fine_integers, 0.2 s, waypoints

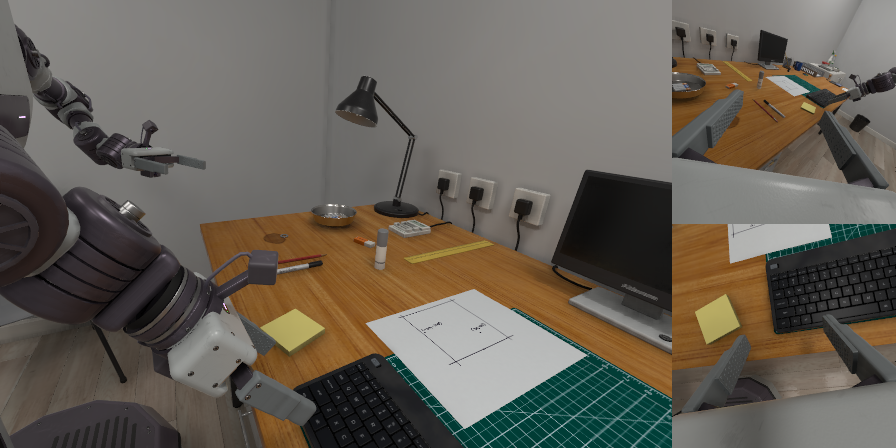R 425 -435 70, 62 4 -78, 8 -100 1, 98. L 370 144 206, 65 -76 -7, -76 -65 5, 104. Camera 346 -697 348, 45 83 -34, 89 -46 4
42540,-43522,6976,-29490,-1187,-10341,9799,36955,14364,20643,17870,-7680,16183,10400

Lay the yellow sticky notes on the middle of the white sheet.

43604,-40530,6204,-29122,-1614,-10158,9799,36945,14393,20617,17865,-7674,16191,10400
